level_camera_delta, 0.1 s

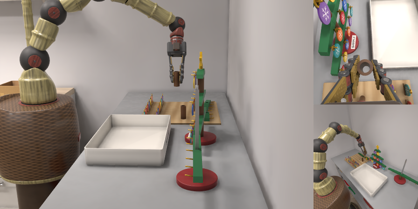R 86 322 1657, -4 87 -50, -99 1 10, 27. Base. Camera 1410, -1 26 97, 100 3 0

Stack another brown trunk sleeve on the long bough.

R488484446500500500494 B500500500
